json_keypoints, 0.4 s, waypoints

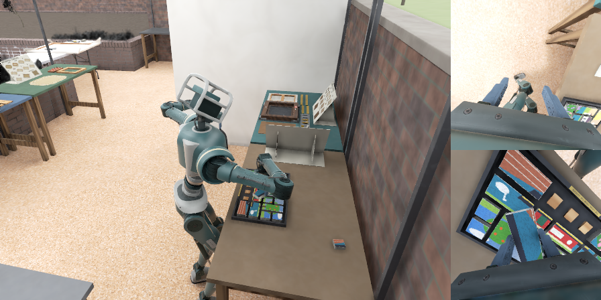R 332 -117 921, -1 -1 -100, -38 93 0, 49. L 200 478 1046, 1 0 -100, 88 -47 0, 70. Base. Camera -211 -1389 1983, 22 84 -50, 97 -26 -1
{"right": {"points": [332.5, -116.1, 1041.1, 344.5, -148.6, 921.2, 318.5, -84.9, 921.0]}, "left": {"points": [199.1, 478.0, 1166.5, 239.3, 457.0, 1046.7, 160.2, 499.5, 1046.3]}, "base": [0.0, 0.0, 0.000]}

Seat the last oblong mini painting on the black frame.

{"right": {"points": [306.3, -4.4, 1036.1, 330.3, -22.8, 916.1, 281.0, 13.0, 916.2]}, "left": {"points": [199.1, 478.2, 1166.2, 239.4, 457.1, 1046.4, 160.3, 499.6, 1046.0]}, "base": [0.0, 0.2, 0.000]}
